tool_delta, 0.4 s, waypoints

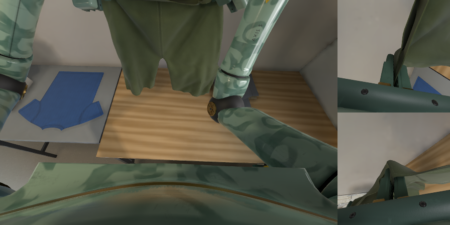R 112 157 471, -36 53 77, 72 68 -13, 4. L -184 157 483, 11 56 82, 2 83 -56, 4. Base. Camera 1454, 0 87 49, 100 0 0

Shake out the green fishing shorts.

R534495540499499496502 L496471543500500500502 B500500500
